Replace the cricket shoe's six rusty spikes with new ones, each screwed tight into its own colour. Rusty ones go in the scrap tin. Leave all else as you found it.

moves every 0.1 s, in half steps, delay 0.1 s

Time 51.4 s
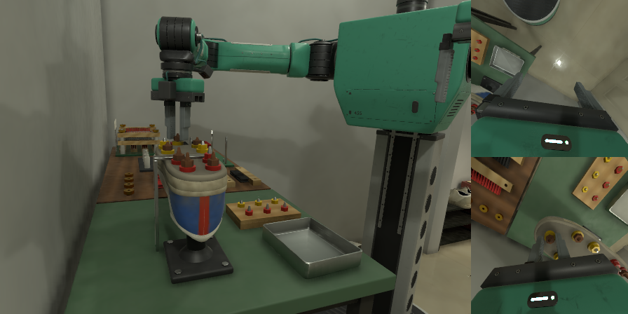C510 R469527417500600500590500456025e472469511 L587499355500600500570500429110e677446330

R502496501500620500500
R501498503498622499500
R501498503498622499500
R501500503498620499500e500500496
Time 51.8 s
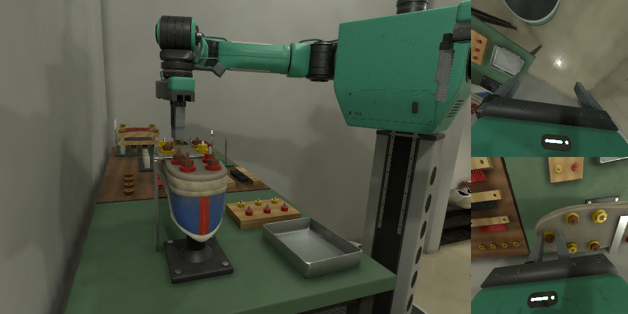C510 R469527416500600500531500405025e472468511 L587499355500600500570500429110e677446330

R502498501498622499500
R502498501501622498500
R501500503501622498500
R501498503500620500500e501494498
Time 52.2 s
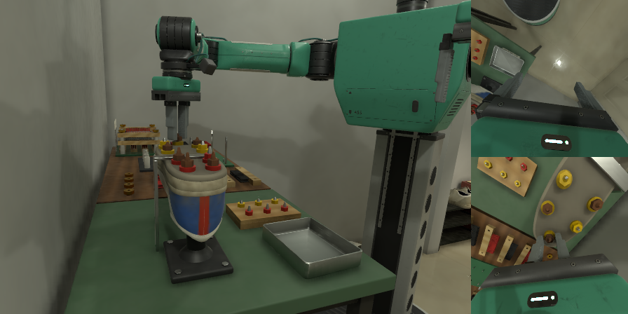C510 R469527417500600500444500417025e472468510 L587499355500600500570500429110e677446330

R501498503497620501500
R502496501498620499500
R502496501500622500500
R502498501500622500500
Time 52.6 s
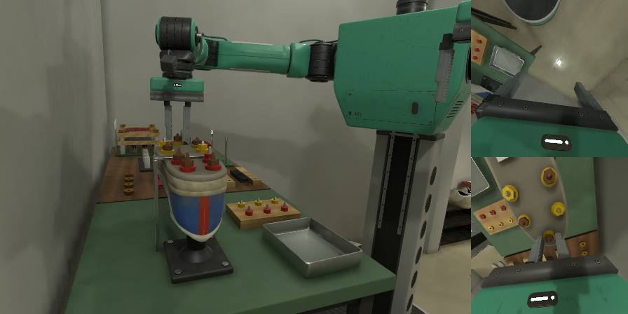C510 R469527417500600500400500491025e472468511 L587499355500600500570500429110e677447330

R502500501498620499500e500498496
R501498503498620499500
R501498503500622500500
R501500503501620498500
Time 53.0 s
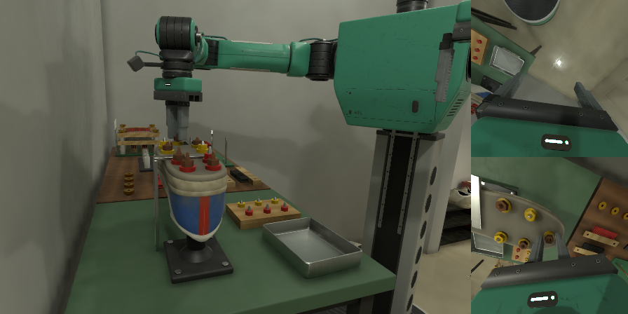C510 R469526417500600500431500573025e472467511 L587499355500600500570500429110e677446330

R502498501500620500500e501496494
R502498501500622500500
R502496501498622499500
R501498503498618499500
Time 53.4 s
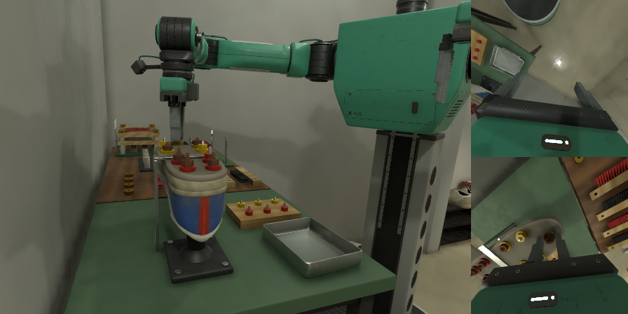C510 R469527417500600500513500599025e472467510 L587499355500600500570500429110e677446330

R501500503500604500500
R502498501501586498500e501492494
R502498501500550500500
R502498501500518500475
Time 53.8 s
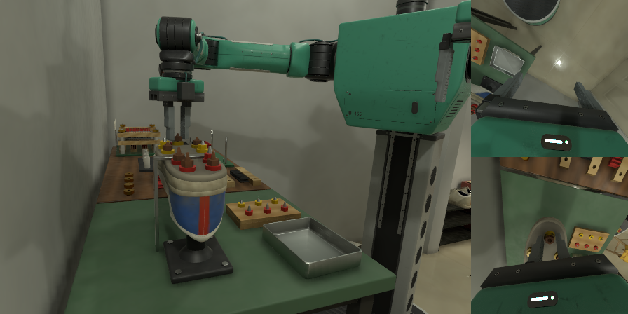C510 R469527417500600500579500562025e472467510 L587499355500600500570500429110e677446330

hold
R501498503
hold
hold
hold
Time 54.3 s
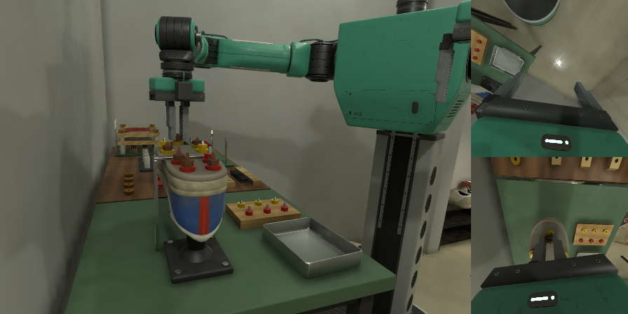C510 R469527417500600500583500555015e472466510 L587499355500600500570500429110e677446330

R501498503500450500500
R501498503499400502500
R501498503499380502500
R501498503500380500500
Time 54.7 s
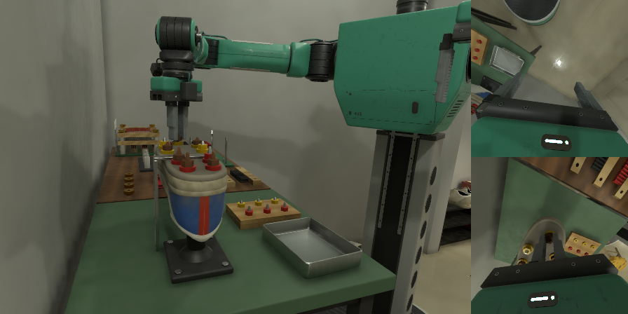C510 R469527416500600500549500587015e472467511 L587499355500600500570500429110e677446330

R501498503502380501500
R501498503499378502500e500500496
R501498503499378502500
R501498503499380502500
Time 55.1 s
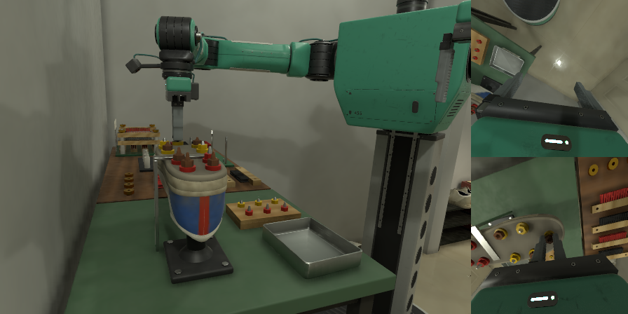C510 R469527416500600500463500593015e472467511 L587499355500600500570500429110e677446330

R501498503501380503500
R501498503502380501500
R501498503500378500500e501496498
R500498504499378502500
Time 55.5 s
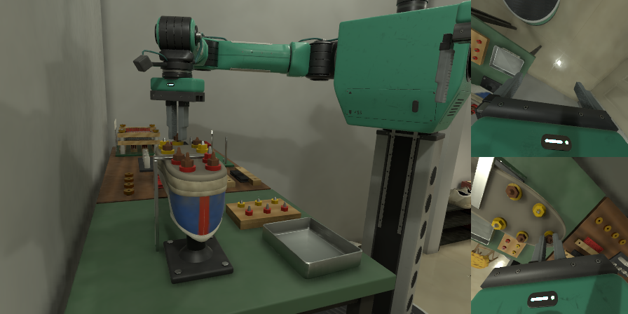C510 R469527416501600501404500529015e472468510 L587499355500600500570500429110e677446330

R500498504499378502500
R500498504502380501500
R500498504499380502500
R500498504499378502500
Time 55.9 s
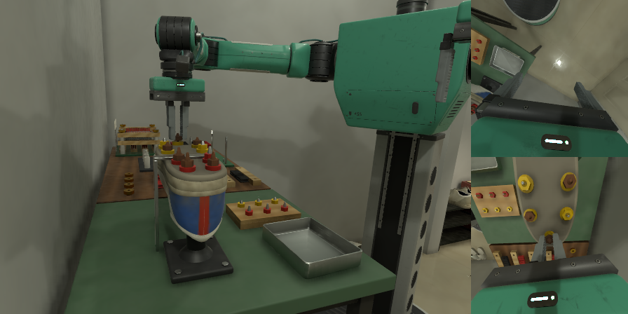C510 R470527416500600500418501443015e472468510 L587499355500600500570500429110e677446330

R500498504499378502500e500498496
R500498504501378503500
R498498504501380503500
R498498504502380501500
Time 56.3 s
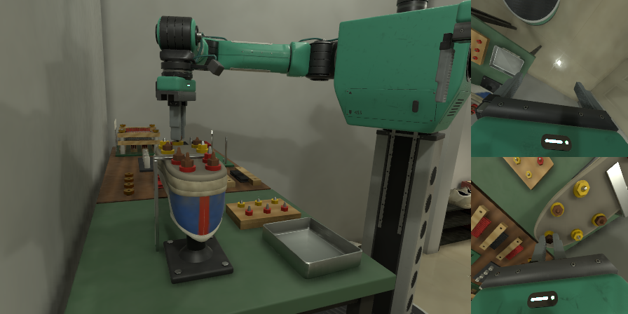C510 R470526416500600500494500400015e472468511 L587499355500600500570500429110e677446330

R499498502500380500500
R499498502499382502500e500498496 Le496500500
R499498502499394502500
R499498502499414502510
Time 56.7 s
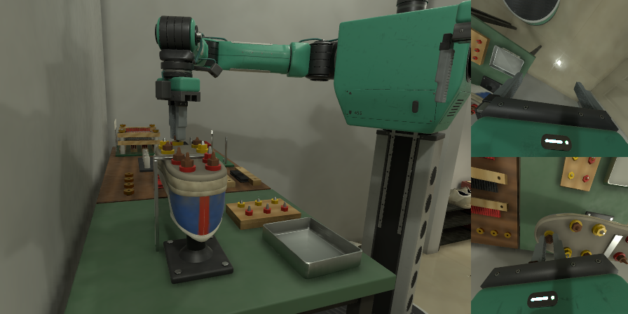C510 R470526417500600500572500431015e472468510 L587499355500600500570500429110e677446330

R499498502499450502500
R501498503500482500500
hold
hold
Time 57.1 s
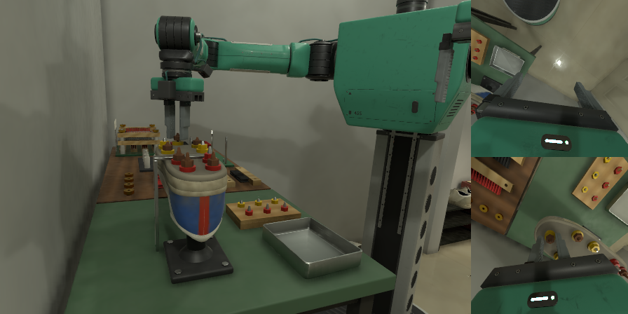C510 R469526417500600500590500456025e472468511 L587499355500600500570500429110e677446330

hold
R502498501500550500500
R501498503500600500500
R501498503500618500500e501494494
R501498503500620500500
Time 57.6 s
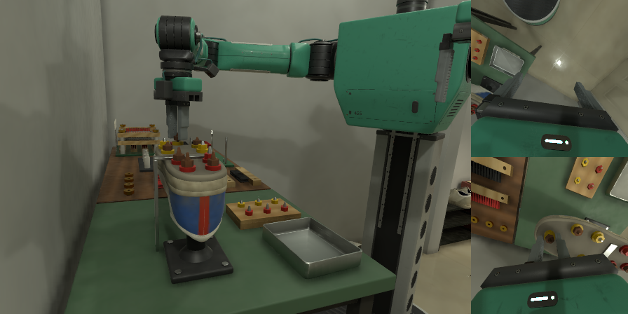C510 R469526417500600500569500428025e472469511 L587499355500600500570500429110e677446330

R502496501498620499500
R502496501498622499500
R501498503500622500500
R502498501500622500500
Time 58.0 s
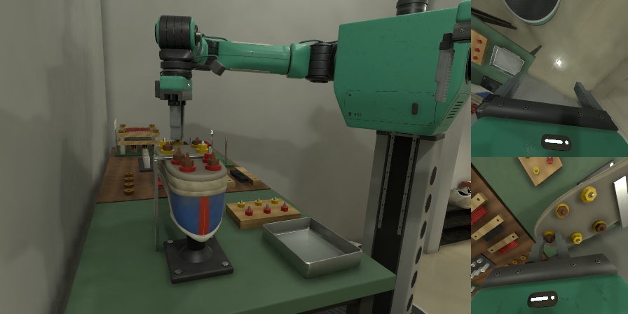C510 R469526417500600500487500401025e472468511 L587499355500600500570500429110e677447330

R502498501498622499500e500496496
R502500501498620499500
R501500503500620500500
R501500503500620500500
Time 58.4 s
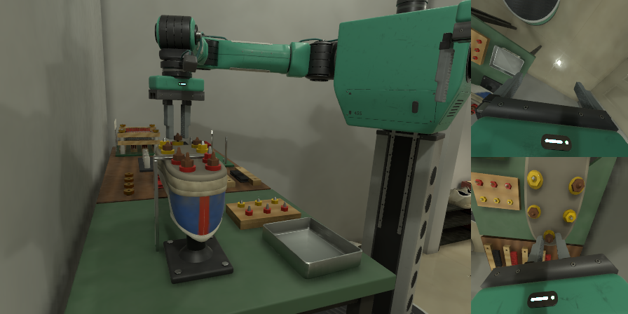C510 R469526416500600500414500448025e472467511 L587499355500600500570500429110e677446330

R502496501500622500500
R502498501498622499500e501494494
R501498503498622499500
R501496503500620500500
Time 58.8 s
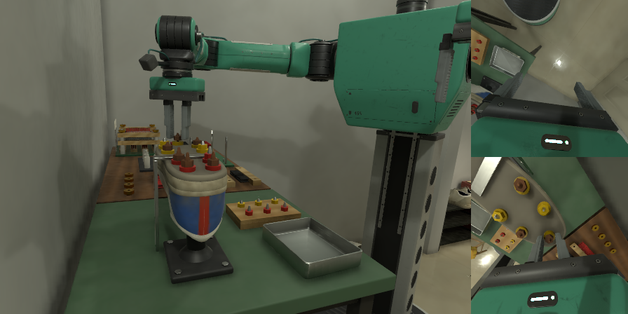C510 R469527416500600500406500535025e472467510 L587499355500600500570500429110e677446330

R502496501500620500500
R502500501500620500500
R501500503498622499500
R501498503498622499500e500496496
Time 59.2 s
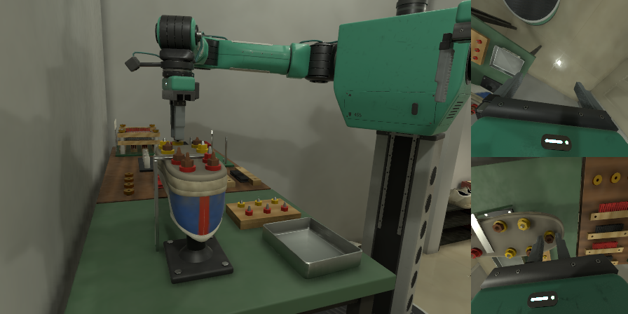C510 R469526416500600500468500595025e472467510 L587499355500600500570500429110e677447330

R501498503499622497500
R504498502501618498500
R504500502500604500500
R502498501500584500500
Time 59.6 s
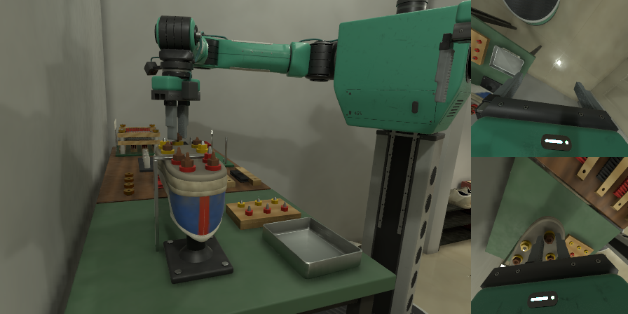C510 R469526417500600500554500584025e472467511 L587499355500600500570500429110e677446330

R501498503500550500500
R501498503500518500475
hold
hold
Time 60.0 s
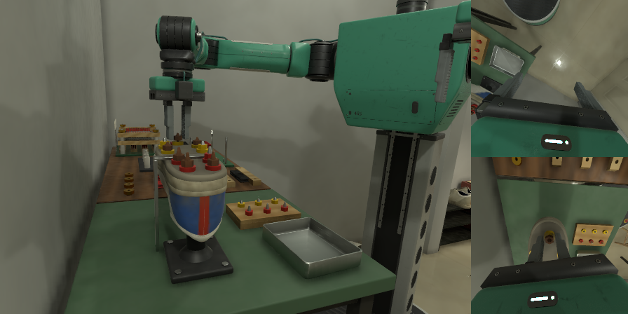C510 R469526417500600500583500556019e472467511 L587499355500600500570500429110e677446330

hold
hold
hold
R502498501500450500500e501494494
R502498501500400500500
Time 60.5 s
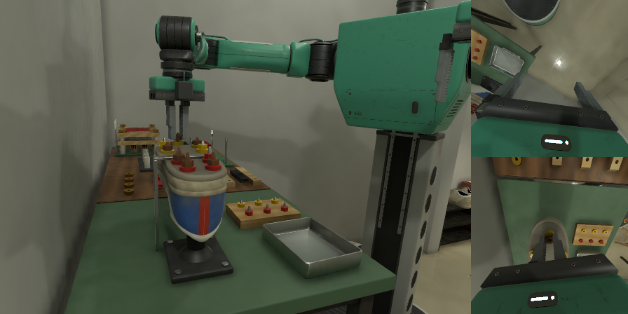C510 R469526417500600500583500556015e472467511 L587499355500600500570500429110e677446330

R502498501500380500500
R502498501499378502500
R501498503499378502500
R503498504500378500500
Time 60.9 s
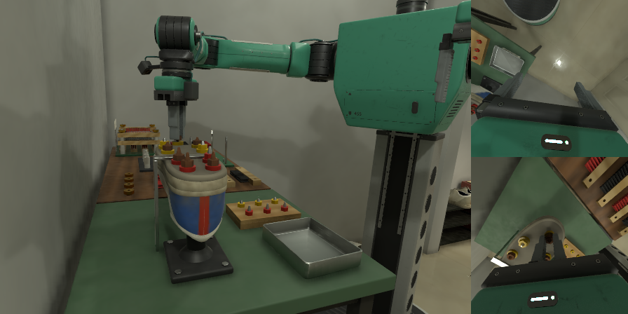C510 R469526416500600500517500599015e472467511 L587499355500600500570500429110e677446330

R503498504502380501500e501496494
R503498504499380502500
R503498504499378502500
R503498504502378501500
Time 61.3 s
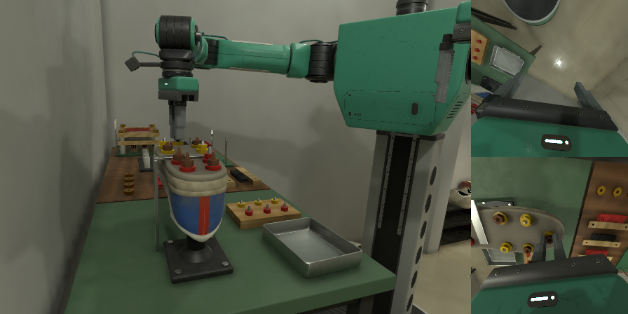C510 R469526416500600500434500575015e472467511 L587499355500600500570500429110e677447330

R502498505502380501500
R500498504500380500500e500498496
R500498504500378500500
R500498504501378503500
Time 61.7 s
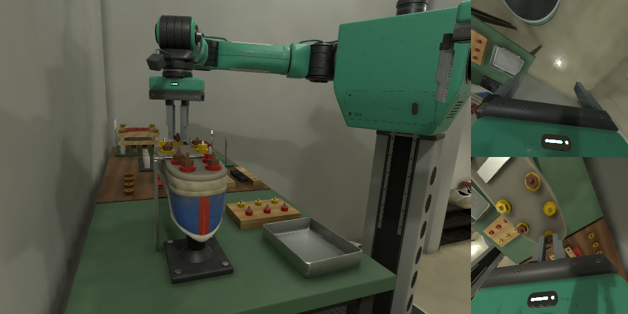C510 R469526416500600500400500495015e472468511 L587499355500600500570500429110e677446330

R500498504501378503500
R500498504502380501500
R498498504502380501500
R498498504499380502500e500500496
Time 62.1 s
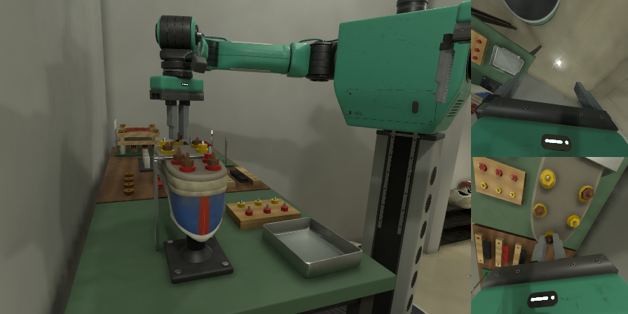C510 R470526416500600500442500419015e472468510 L587499355500600500570500429110e677446330

R498498504499380502500 Le495506497
R498498504501380503500
R498498504501378503500e501496494
R498498504499382502500
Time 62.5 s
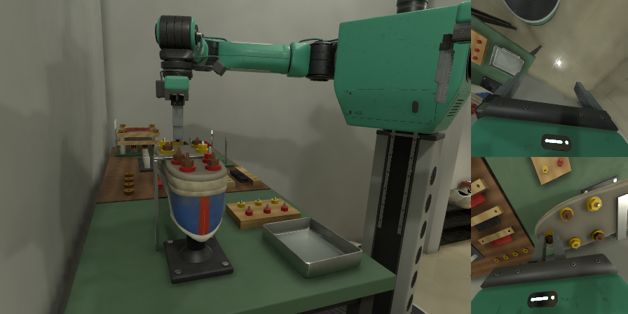C510 R470526416501600500527500404015e472469510 L587499355500600500570500429110e677447330

R499498502499394502500
R499498502499414502510
R499498502499450502500
hold
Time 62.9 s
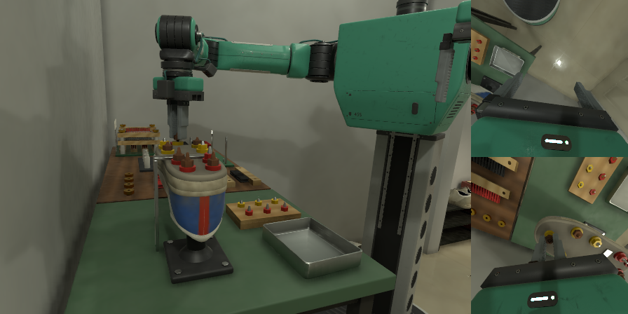C510 R470526417500600500587500450016e472468510 L587499355500600500570500429110e677447330

hold
hold
hold
R502498501500550500500
R502498501498600499500
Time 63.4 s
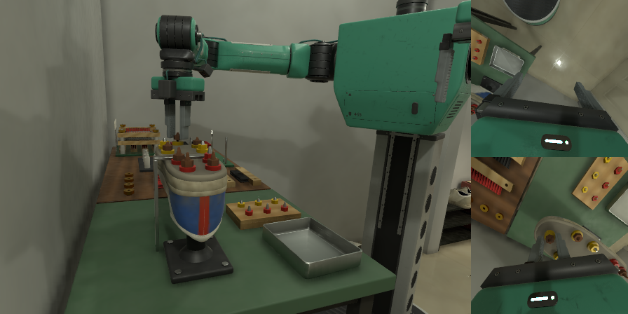C510 R469526417500600500590500457025e472468511 L587499355500600500570500429110e677447330

R501498503498620499500e500496496
R501498503500620500500
R502498501500620500500
R502500501498620499500
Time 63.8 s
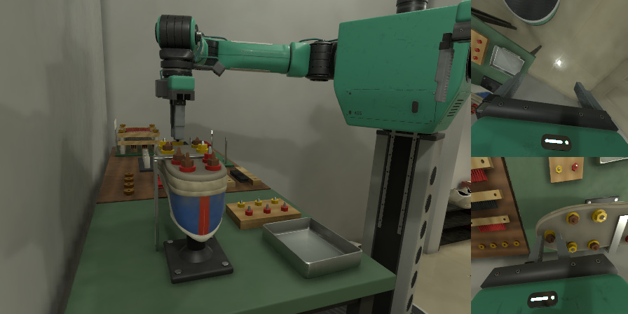C510 R469526417500600500531500405025e472468511 L587499355500600500570500429110e677446330

R501498503498622499500
R501498503498622499500e500498496
R501498503498622499500
R502498501498620499500
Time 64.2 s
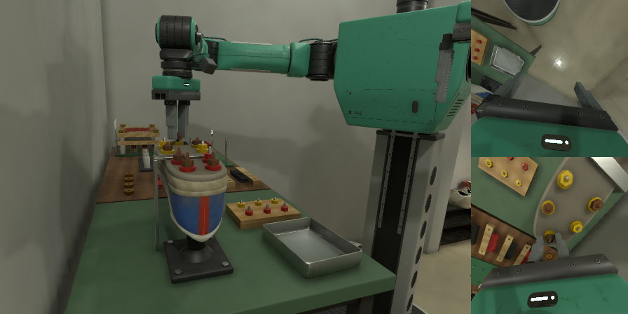C510 R469526417500600500445500416025e472468511 L587499355500600500570500429110e677446330

R502498501501620498500e501498494
R502496501501620498500
R502498501500622500500
R501500503500622500500
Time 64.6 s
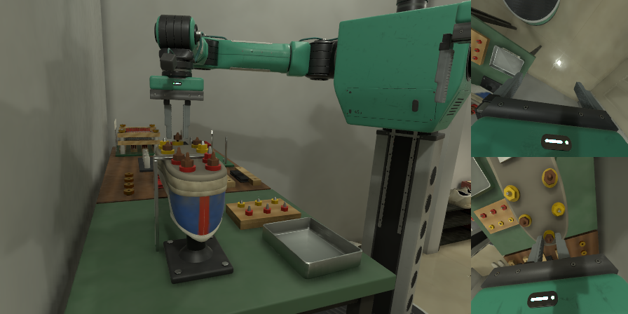C510 R469526416500600500401500490025e472467510 L587499355500600500570500429110e677446330

R501498503500620500500e501496498
R501498503498620499500
R502496501500620500500
R502496501500622500500
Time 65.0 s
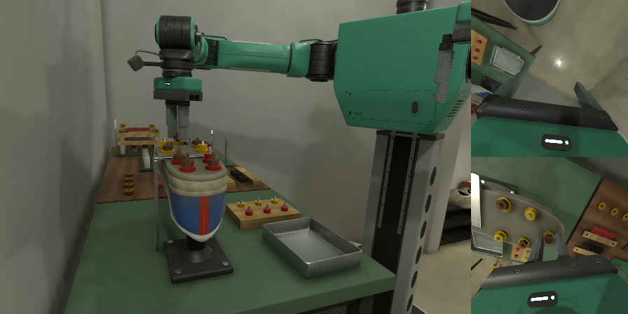C510 R469526417500600500430500571025e472467511 L587499355500600500570500429110e677447330

R502498501500622500500
R501500503498622499500e500498496
R501498503500620500500
R501498503500618500500
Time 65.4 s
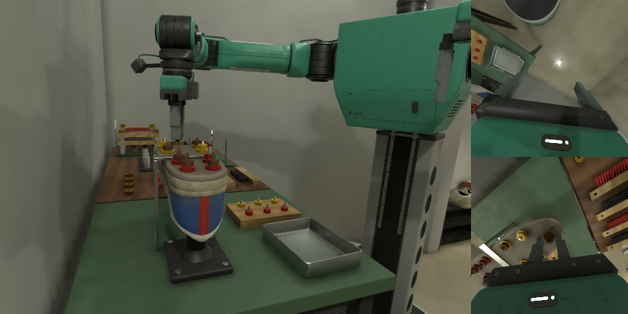C510 R469526417500600500513500599025e472467511 L587499355500600500570500429110e677447330

R502498501500606500500
R502498501498584499500e501494494
R502498501498550499500
R501498503500518500475
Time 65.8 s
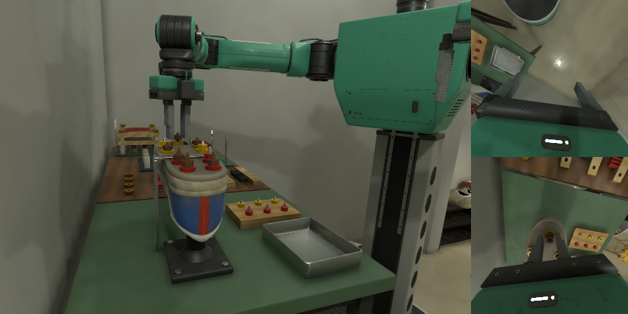C510 R469526416500600500578500563025e472466511 L587499355500600500570500429110e677447330

hold
hold
hold
hold
hold
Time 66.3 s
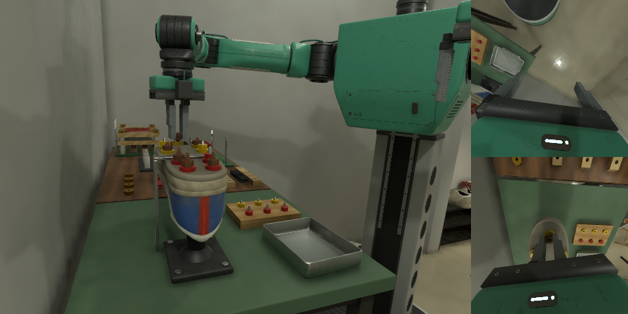C510 R469526417500600500583500556015e472466511 L587499355500600500570500429110e677447330

R502498501500450500500
R502498501500400500500
R502498501500380500500
R502498501499380502500
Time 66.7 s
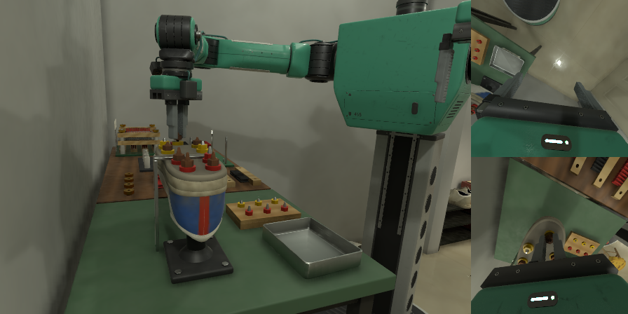C510 R469526417500600500548500587015e472466511 L587499355500600500570500429110e677447330

R501498503499378502500e500498496
R503498504502378501500
R503498504502380501500
R503498504499380502500
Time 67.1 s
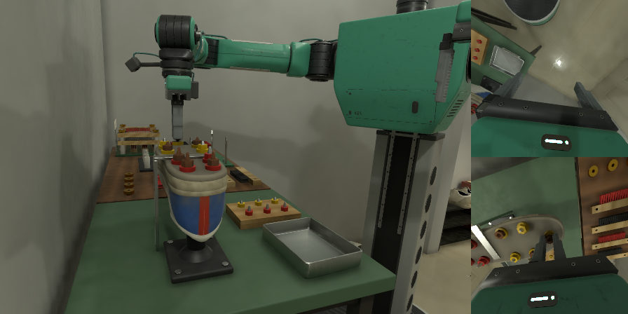C510 R469526416500600500462500593015e472466510 L587499355500600500570500429110e677447330

R503498504499378502500
R503498504502378501500
R502498505502378501500e501496494
R500498504500380500500
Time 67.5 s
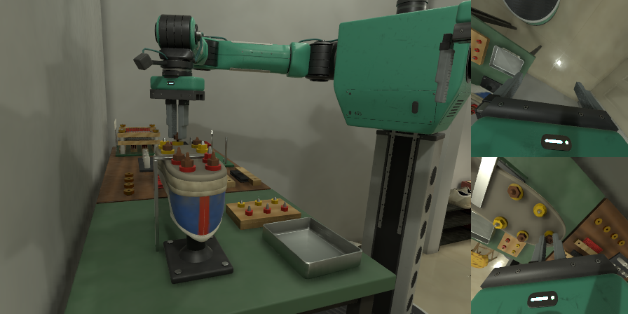C510 R469526416500600500404500528015e472468510 L587499355500600500570500429110e677447330

R500498504499378502500
R500498504501378503500
R500498504501380503500
R500498504501380503500e500498496
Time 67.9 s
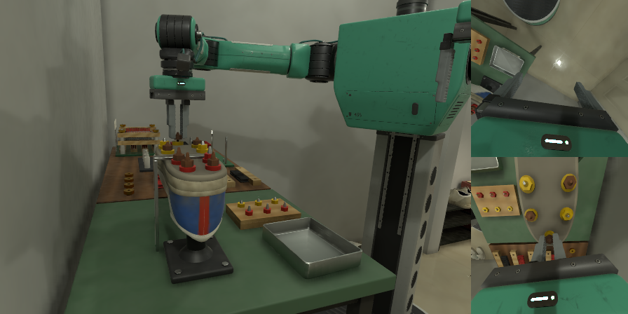C510 R470526416500600500419500442015e472468510 L587499355500600500570500429110e677447330

R498496504499380502500
R498496504500378500500
R498494504499378502500
R498492504499380502500
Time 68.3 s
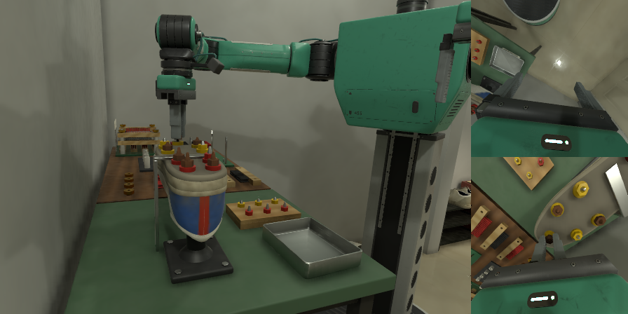C510 R470526416501600500494500400015e472468510 L587499355500600500570500429110e677447330

R498490504499386502500e500496496
R498490504499396502500e501490494
R499492502499436502500e501492494
R502498501502476501500e501502494
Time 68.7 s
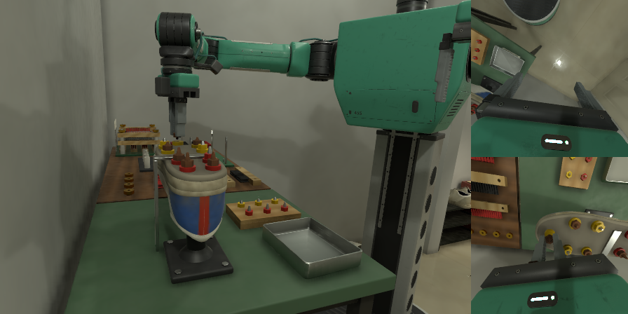C510 R469525417500600500567500426015e472467511 L587499355500600500570500429110e677447330

hold
R501500503500500500500
R501494503
R501474503500504500500
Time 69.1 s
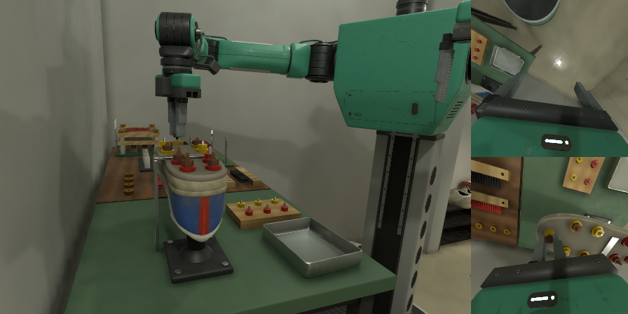C510 R469525417500600500570500428015e472467511 L587499355500600500570500429110e677447330

R510456498500506500500
R543460480500508500500
R579478460500510500500
R602504449500512500500
